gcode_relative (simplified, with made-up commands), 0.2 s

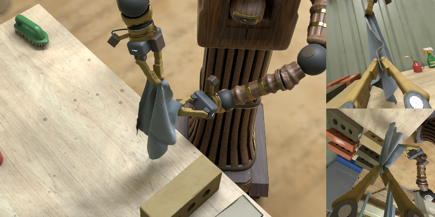R 574 -281 427, 32 27 -91, -86 49 -16, 2. L 510 -215 203, 54 -69 48, -78 -62 -1, 2. Camera 1375 -229 1422, -58 -2 -82, -5 100 1

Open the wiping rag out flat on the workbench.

T1 G91 G1 X14.8 Y-3.9 Z-4.7 A-3.9 B-3.2 C5.7 S0.0
T2 G91 G1 X2.8 Y7.7 Z9.6 A3.7 B3.5 C0.2 S0.0
